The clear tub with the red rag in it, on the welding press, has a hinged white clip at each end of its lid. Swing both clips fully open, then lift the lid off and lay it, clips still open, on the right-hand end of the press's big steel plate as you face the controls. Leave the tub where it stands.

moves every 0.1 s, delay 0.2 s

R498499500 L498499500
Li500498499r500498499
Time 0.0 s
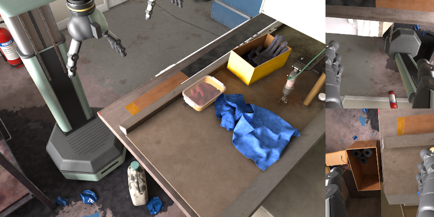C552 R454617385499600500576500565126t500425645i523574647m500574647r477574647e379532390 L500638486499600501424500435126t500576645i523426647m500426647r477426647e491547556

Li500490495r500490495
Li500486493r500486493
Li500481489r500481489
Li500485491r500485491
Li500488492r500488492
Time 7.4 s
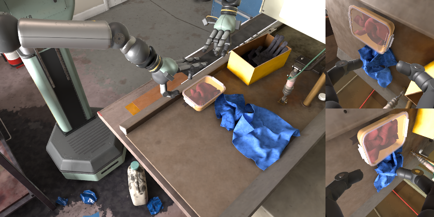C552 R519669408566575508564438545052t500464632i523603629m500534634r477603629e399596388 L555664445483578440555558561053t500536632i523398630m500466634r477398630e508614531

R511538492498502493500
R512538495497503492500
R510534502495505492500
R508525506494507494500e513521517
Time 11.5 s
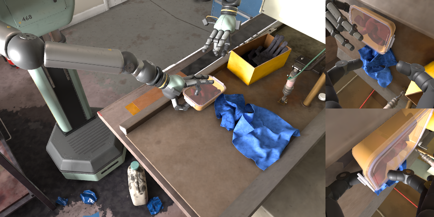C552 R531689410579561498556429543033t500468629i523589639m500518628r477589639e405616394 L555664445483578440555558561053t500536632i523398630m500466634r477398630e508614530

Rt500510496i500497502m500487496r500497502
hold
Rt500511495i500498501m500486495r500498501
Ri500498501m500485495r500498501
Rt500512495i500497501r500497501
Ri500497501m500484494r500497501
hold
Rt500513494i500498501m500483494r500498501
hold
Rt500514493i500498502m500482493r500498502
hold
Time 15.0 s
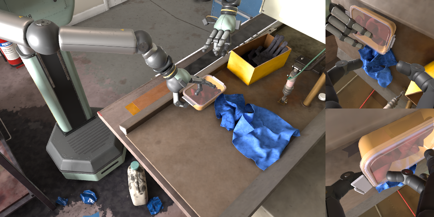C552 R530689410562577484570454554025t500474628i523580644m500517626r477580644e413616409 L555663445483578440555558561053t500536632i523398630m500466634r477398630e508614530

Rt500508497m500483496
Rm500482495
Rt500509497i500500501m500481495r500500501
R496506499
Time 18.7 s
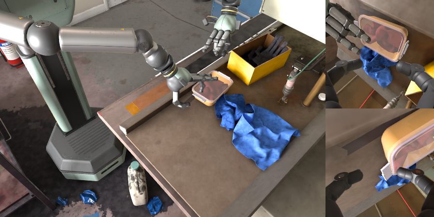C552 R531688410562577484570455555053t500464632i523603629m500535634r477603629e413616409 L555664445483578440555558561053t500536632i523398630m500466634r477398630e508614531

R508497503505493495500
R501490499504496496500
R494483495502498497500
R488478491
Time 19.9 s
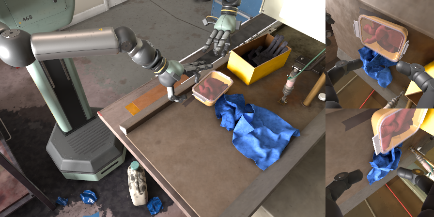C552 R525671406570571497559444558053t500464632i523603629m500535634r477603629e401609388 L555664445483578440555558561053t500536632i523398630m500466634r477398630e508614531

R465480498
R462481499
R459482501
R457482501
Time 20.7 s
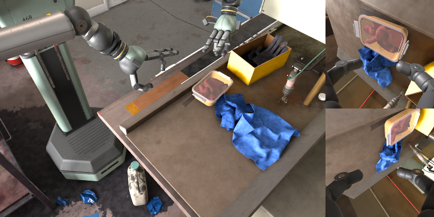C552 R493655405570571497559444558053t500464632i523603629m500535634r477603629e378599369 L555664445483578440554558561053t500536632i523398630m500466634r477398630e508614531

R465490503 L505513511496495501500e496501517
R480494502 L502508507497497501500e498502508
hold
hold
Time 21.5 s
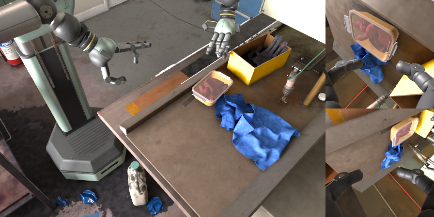C552 R473649406570572498560444558053t500464632i523603629m500535634r477603629e364595363 L558670450487575435548562562053t500536632i523398630m500466634r477398630e506616540

R499499500
L499499501
hold
hold
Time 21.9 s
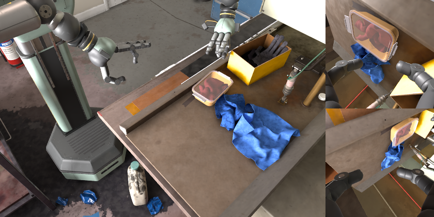C552 R473648406570572498559444558053t500464632i523603629m500535634r477603629e364595363 L558670450488575435548562562053t500536632i523398630m500466634r477398630e506616540

hold
L497503493502497497500
L497508485503495495500
L499513480504495494500
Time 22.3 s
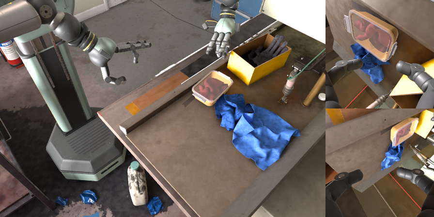C552 R473649406570572498560444558053t500464632i523603629m500535634r477603629e364595363 L558670450488575435548562562053t500536632i523398630m500466634r477398630e506616540

L502517478504496494500
L505522480504497495500
L508523484504499496500
L507518488
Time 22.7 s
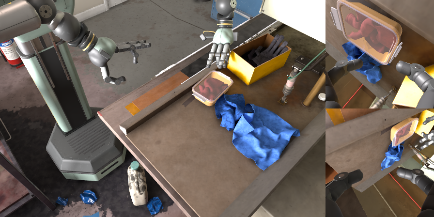C552 R473649406570572498560444558053t500464632i523603629m500535634r477603629e364595363 L559677441499579439549554569053t500536632i523398630m500466634r477398630e506618538

L503511491502500499500
L496504492501501499500
L489499489499503499500
L485498487498504500500
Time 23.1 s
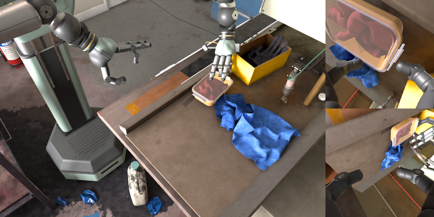C552 R473649406570572498560444558053t500464632i523603629m500535634r477603629e364595363 L562685436501582442550550571053t500536632i523398630m500466634r477398630e507621530

L483498485498505500500
L484499486498504500500
L486499489497503501500
L491499496494502502500
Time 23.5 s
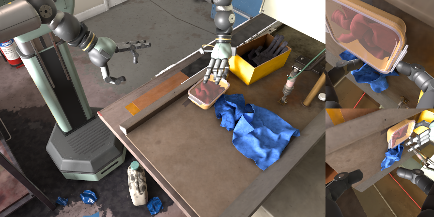C552 R473648406570572498559444558053t500464632i523603629m500535634r477603629e364595363 L557685430498580440554551566053t500536632i523398630m500466634r477398630e508622528

L497499504492500502500
L501499511490498503500
L503499514489497504500
L502498510492498503500
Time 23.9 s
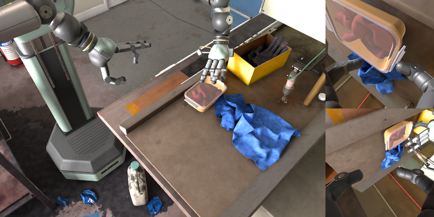C552 R473649406570572498560444558053t500464632i523603629m500535634r477603629e364595363 L554684429495574433554558561052t500535632i523398630m500466634r477398630e507624531

hold
hold
hold
hold
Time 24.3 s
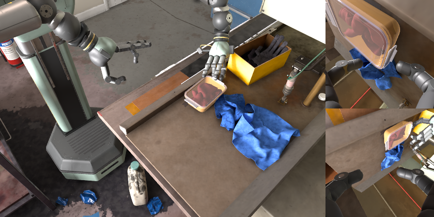C552 R473648406570572498560444558053t500464632i523603629m500535634r477603629e364595363 L555684432494568427550566556052t500536632i523398630m500466634r477398630e505626538

L499499501
L499504501499497499500
L497514500498491499500
L494516497497490499500
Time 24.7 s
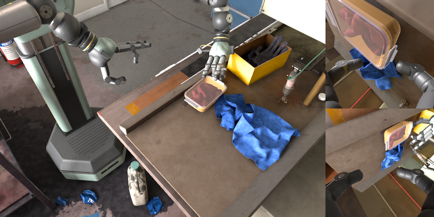C552 R473649406570572498560444558053t500464632i523603629m500535634r477603629e364595363 L555684432494568427550565557052t500536632i523398630m500466634r477398630e505626538

L492509494
R498499500 L491502492499498500500
L489499490
L490499492
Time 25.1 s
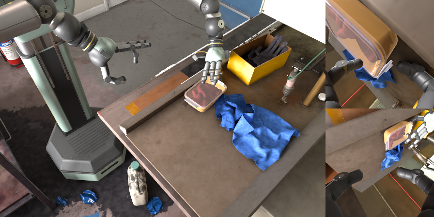C552 R473648406570572498560444558053t500464632i523603629m500535634r477603629e364595363 L554690430502566425545567560052t500536632i523398630m500466634r477398630e504629542

L495499496
hold
hold
hold
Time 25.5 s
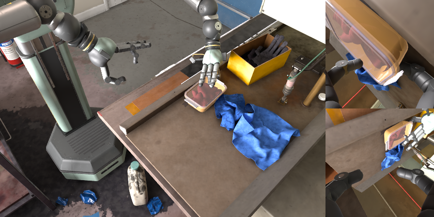C552 R473649406570572498560444558053t500464632i523603629m500535634r477603629e364595363 L551690428503566425544567560052t500536632i523398630m500466634r477398630e504630542

hold
Lt500501500
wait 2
Lt500497497m500503497
L499497500499500501500t500495497m500505497
L499496501498500501500
L499496501497500501500m500504499
L499497501498500501500m500504499
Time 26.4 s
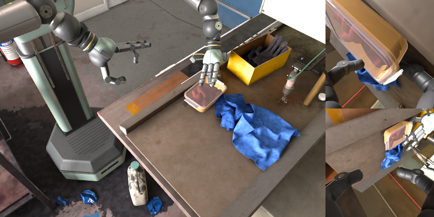C552 R473649406570572498560444558053t500464632i523603629m500535634r477603629e364595363 L551689428502565424544568559046t500533630i523398630m500469631r477398630e504630542

L499497500498500501500t500504502m500506499
L498498500m500505500
Lt500503502m500505500
Lm500505500
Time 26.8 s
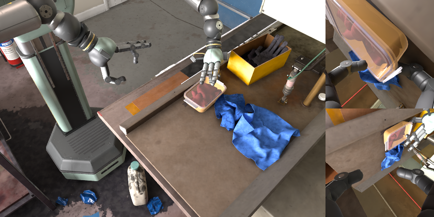C552 R473649406570572498560444558053t500464632i523603629m500535634r477603629e364595363 L551689428501563422543570557041t500533630i523398630m500474630r477398630e503630543

L499499500m500505500
Lt500498499i500499499m500502499r500499499
Lt500496498i500501501m500505498r500501501
Lt500495498i500502501r500502501
Lt500496498i500502502m500505498r500502502
Lt500497498
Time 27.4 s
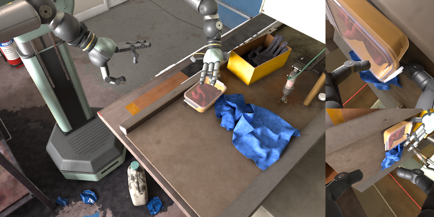C552 R473649406570572498560444558053t500464632i523603629m500535634r477603629e364595363 L551689428501563422543570557037t500533630i523399631m500478630r477399631e503630543

Li500503503r500503503
L498501500i500502501m500506498r500502501
Lt500497498i500501501m500506498r500501501
Lt500496498i500501501m500507498r500501501
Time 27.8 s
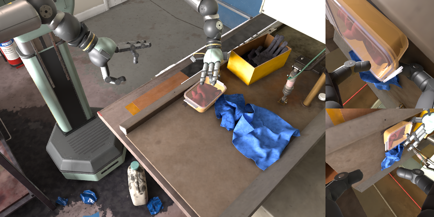C552 R473649406570572498560444558053t500464632i523603629m500535634r477603629e364595363 L551689428501562422543570557036t500532629i523402633m500479629r477402633e503630543

Li500504503m500507498r500504503
Lt500495498i500502501m500508498r500502501
hold
Lt500494498i500503502m500509498r500503502
Li500505504m500509498r500505504
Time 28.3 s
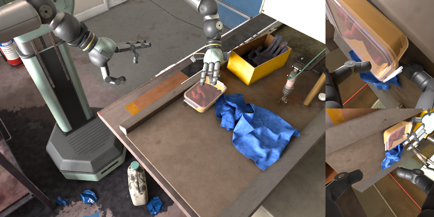C552 R473649406570572498560444558053t500464632i523603629m500535634r477603629e364595363 L551689428501562422543571557034t500532629i523405636m500480628r477405636e503630543

hold
Lt500492497i500504502m500510498r500504502
Li500501500r500501500
Lt500491496i500501501m500511497r500501501
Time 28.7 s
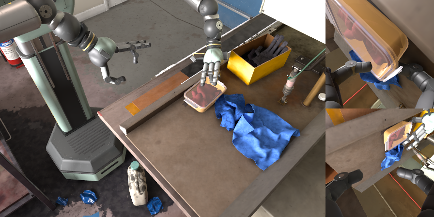C552 R473649406570572498560444558053t500464632i523603629m500535634r477603629e364595363 L551689428501562422542571556033t500532629i523409638m500481628r477409638e503630543

Li500503502m500512496r500503502
hold
Lt500490496i500501501m500514496r500501501
Lt500489495i500502501m500514495r500502501
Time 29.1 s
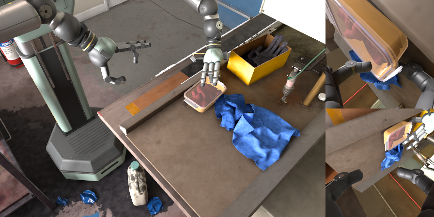C552 R473649406570572498560444558053t500464632i523603629m500535634r477603629e364595363 L551689428501562422542571556033t500531629i523411640m500481628r477411640e503630543

Li500501500m500515495r500501500
Li500500499m500516494r500500499
Lt500488494i500502501r500502501
Lt500487494i500504502m500517493r500504502
hold
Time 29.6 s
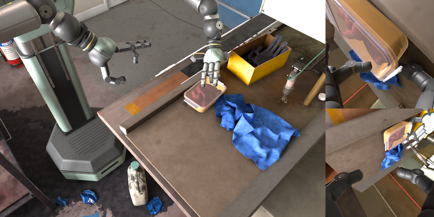C552 R473649406570572498560444558053t500464632i523603629m500535634r477603629e364595363 L551689428501562422542571556033t500531629i523414641m500481628r477414641e503630543

Li500504502m500518492r500504502
L498502500503500498500t500486493i500504502m500519492r500504502
L498504501505500497500
L498505501507500496500
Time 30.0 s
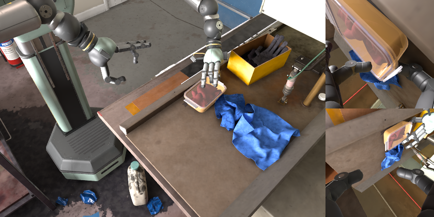C552 R473649406570572498560444558053t500464632i523603629m500535634r477603629e364595363 L551689428501562422542571556033t500531629i523418643m500481628r477418643e503630543

L499506502508500495500
L499506502508500494500
L499506503508500494500i500502501m500519495r500502501
L499506503508501494500
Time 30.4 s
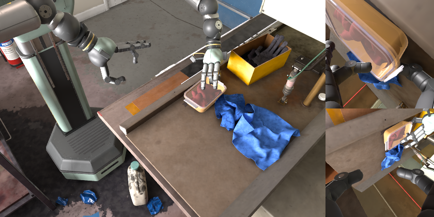C552 R473648406570572498559444558053t500464632i523603629m500535634r477603629e364595363 L552689428503567426545566561033t500531630i523421644m500480626r477421644e504629541

L498506503508501494500t500485491m500518498
L498506503507501495500
Lt500484490m500517500
hold
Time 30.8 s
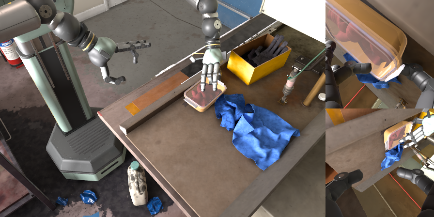C552 R473649406570572498559444558053t500464632i523603629m500535634r477603629e364595363 L552689428507571430548559565034t500533631i523422645m500481624r477422645e504628540

hold
L499505503506501495500m500516501e502495495
L499505503508501493500
L499505503509500492500
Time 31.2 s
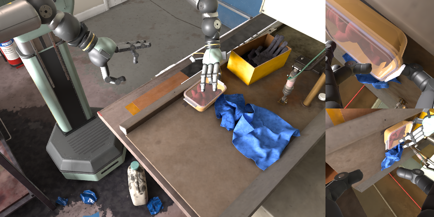C552 R473649406570572498559444558053t500464632i523603629m500535634r477603629e364595363 L552689428507572431548558566034t500533631i523422645m500481624r477422645e504628540

L498505503509501493500t500483489m500515503
L499506503509501493500
L499507503508501494500
L499507504507501494500t500482487m500514505
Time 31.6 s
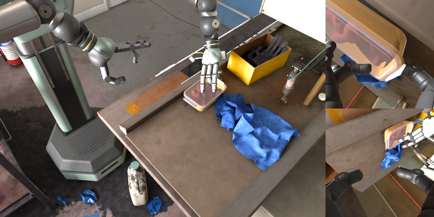C552 R473648406570572498559444558053t500464632i523603629m500535634r477603629e364595363 L552688428511576436551551569035t500533632i523422645m500480623r477422645e505626538

L499508504506501495500
L499508504
Lt500482490m500521496
hold
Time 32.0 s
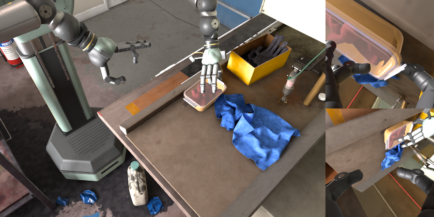C552 R473648406570572498559444558053t500464632i523603629m500535634r477603629e364595363 L552689429513578438552548571038t500535632i523422645m500479624r477422645e505626538

hold
L497507501t500487495m500518495
Lm500515498
Lt500487495m500512501
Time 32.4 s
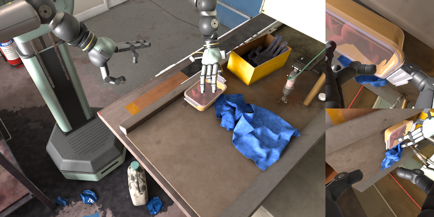C552 R473648406570572498559444558053t500464632i523603629m500535634r477603629e364595363 L553689429514579440553545572020t500526627i523422645m500489621r477422645e506625537

Lt500486494m500510503
L497506499t500486494m500509505
Lt500485493m500508506
Lt500485492m500507507
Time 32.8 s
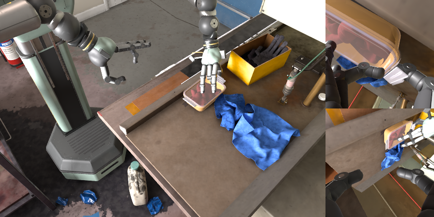C552 R473648406570572498559444558053t500464632i523603629m500535634r477603629e364595363 L553689430515579441553544572004t500521628i523422645m500500615r477422645e506625537

Lt500484492m500506508
hold
Lm500507504
L497506499t500492496m500504502
L498504500499500500500t500500499m500501499
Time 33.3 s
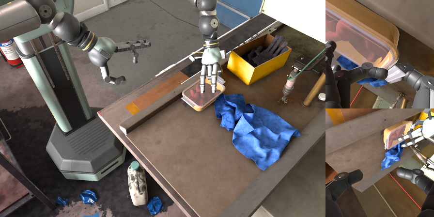C552 R473648406570572498559444558053t500464632i523603629m500535634r477603629e364595363 L553689430515579441553544572000t500519630i523422645m500503615r477422645e506625537

L499502501498500501500t500501499
L500500503496500502500t500501499m500500501
L501498504493500504500t500501499m500499501
L501498505492500505500t500501500i500497499m500496504r500497499
L501498504491500505500t500505499i500494497m500491506r500494497
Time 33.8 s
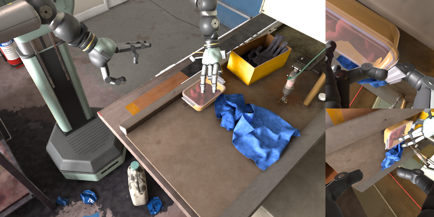C552 R473649406570572498560444558053t500464632i523603629m500535634r477603629e364595363 L553689430514578439552546572000t500521630i523422645m500503613r477422645e505625538

R498499500 L501498503491500506500t500506500i500486492m500482510r500486492
L501499503492500505500i500486492m500476515r500486492
L501499502494500504500t500500499i500487491m500479513r500487491
L500498501496500502500t500497500i500489492m500491507r500489492
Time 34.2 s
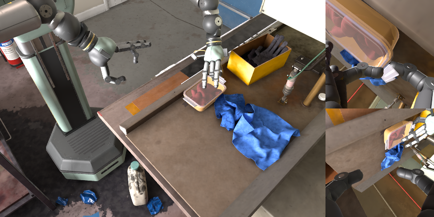C552 R473648406570572498559444558053t500464632i523603629m500535634r477603629e364595363 L554688431508571430548559565012t500524629i523416642m500494619r477416642e504626542

Lt500496500i500492493m500499502r500492493
Li500494495m500503500r500494495
hold
Lt500501500m500500499
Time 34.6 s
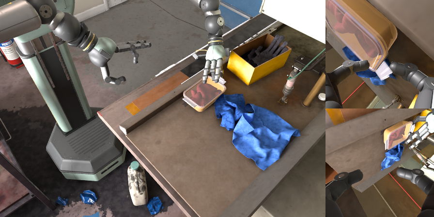C552 R473648406570572498560444558053t500464632i523603629m500535634r477603629e364595363 L555688432505567426545564562029t500524629i523401632m500477631r477401632e504627544

L500498501501502499500t500505500m500496500
L503497504503506499500t500508500m500492500
L504490506505505498500t500510501m500490501
L505481507506503495500t500511505m500489505
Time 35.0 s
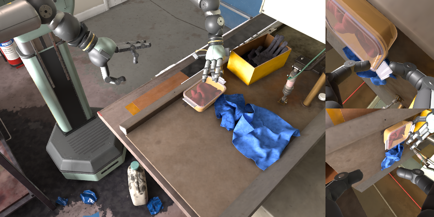C552 R473648406570572498560444558053t500464632i523603629m500535634r477603629e364595363 L555688432504568426546564561028t500524629i523397629m500478630r477397629e504627543

L503475506507498498500t500512510m500489510
L498473502507492504500t500511512m500489513
L493474495508483512500t500511511
L490477492511475519500t500511507m500490506
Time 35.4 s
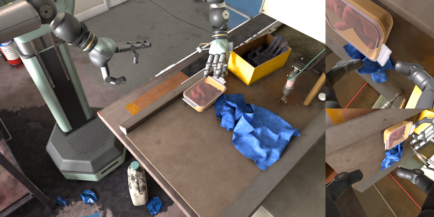C552 R473649406570572498560444558053t500464632i523603629m500535634r477603629e364595363 L558682435504573432551557565054t500536634i523397629m500464636r477397629e505623541

L489482490512471521500t500511503m500489502
L489490491512472521500t500511501m500488501e506484461
L489496492512473520500t500512500m500488500e505477460
L491497493512474519500t500512499m500488500e503475458
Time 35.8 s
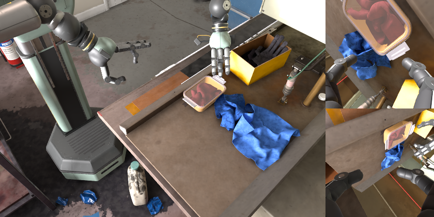C552 R473648406570572498560444558053t500464632i523603629m500535634r477603629e364595363 L555672432506584446512554584081t500550645i523397629m500451646r477397629e507619531

L490498493511474519500t500511500m500489500e499475457
L491499493511474519500t500513500m500489500e497477455
L491501493511475518500t500509500m500491500e493478450
L491503494511475518500t500506500m500495500e489481446
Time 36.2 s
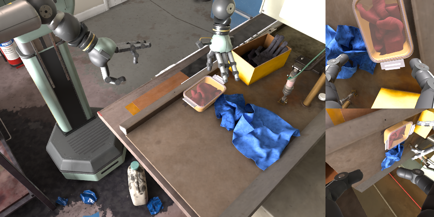C552 R473649406570572498560444558053t500464632i523603629m500535634r477603629e364595363 L551672429498592462464535587110t500564645i523397629m500437647r477397629e508609515

L492502494510477516500e485482445
L493502496508481513500e482489447
L495500498505488508500e486498460
L496499500e492502479
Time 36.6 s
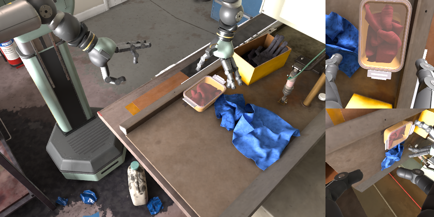C552 R473648406570572498560444558053t500464632i523603629m500535634r477603629e364595363 L548673427484595474429507570126t500573645i523397629m500428647r477397629e504600495

Le496502491
hold
hold
hold
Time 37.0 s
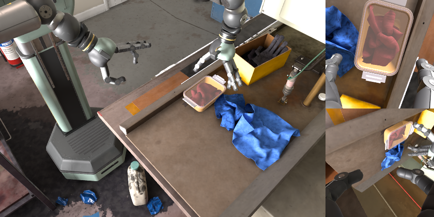C552 R473649406570572498560444558053t500464632i523603629m500535634r477603629e364595363 L547673426479595477422498562126t500574645i523397629m500428647r477397629e501599485

hold
hold
L495500502
hold
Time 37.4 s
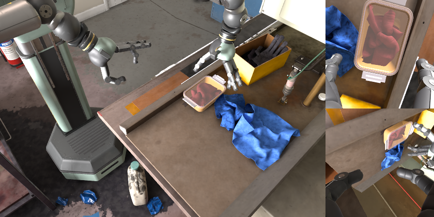C552 R473648406570572498560444558053t500464632i523603629m500535634r477603629e364595363 L547673426479595477422498562126t500574645i523397629m500428647r477397629e501599485

L495499502
hold
hold
hold
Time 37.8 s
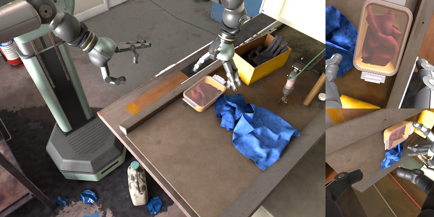C552 R473648406570572498560444558053t500464632i523603629m500535634r477603629e364595363 L547674426479595477422498562126t500574645i523397629m500428647r477397629e502599487

Li500503503r500503503
Lt500501500i500512509m500499500r500512509
Li500521514r500521514
Lt500501500i500520513m500499500r500520513
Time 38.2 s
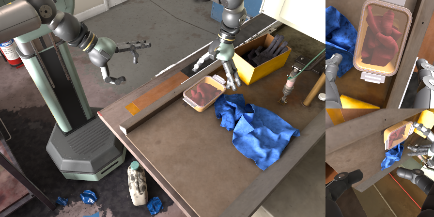C552 R473649406570572498560444558053t500464632i523603629m500535634r477603629e364595363 L547673426479595477422498562126t500574645i523399631m500428647r477399631e502599487

Lt500501500i500517509r500517509
hold
Li500506502r500506502
hold
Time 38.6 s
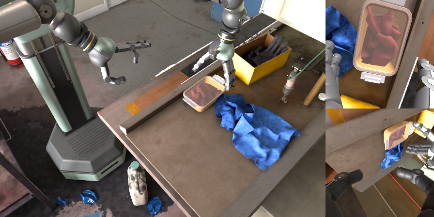C552 R473649406570572498560444558053t500464632i523603629m500535634r477603629e364595363 L547673426479595477422498562126t500576645i523422645m500426646r477422645e502599487

L496500500t500498500i500502500m500502500r500502500
L489504493500500502500t500497501m500502501e496501490
L482509485501500504500t500491503i500505502m500505502r500505502e495501484
L479513482501500504500t500499499i500502500m500501500r500502500e493503483
L480516483501499504500t500496502i500503501m500503501r500503501e493506484
